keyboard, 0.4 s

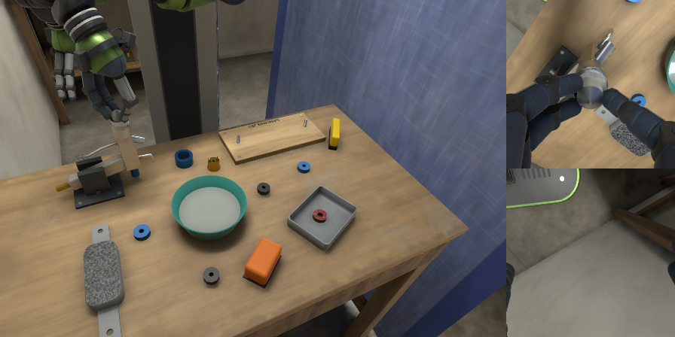R -424 457 755, 0 98 -18, 3 -18 -98, 126, tips 0 -75 146, 12 74 147, -12 74 147. L -241 373 521, 0 100 0, 88 0 -48, 15, tips 0 18 146, 12 -15 147, -12 -14 147. Camera 563, 4 70 71, 100 -6 0

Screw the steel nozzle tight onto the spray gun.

L> w1 e28 x15 thumb 0 -8 -3 index 0 7 -3 middle 0 6 -2
